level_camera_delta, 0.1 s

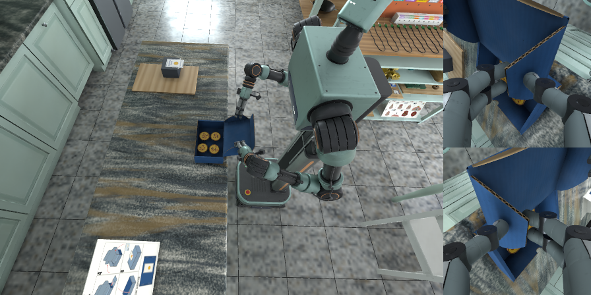R 123 869 636, -24 72 -65, -24 -69 -68, 16, tips 0 -18 146, 12 12 146, -12 18 148. L 115 868 430, -20 72 67, 20 69 -69, 14, tips 0 15 145, 12 -13 147, -12 -19 149. Base. Camera 1910, 3 89 45, 100 -3 0

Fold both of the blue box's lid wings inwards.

R498495492496501500530t500484498i500515500m500515498 L499495508504499500534t500520499i500481499m500487497 B500500500
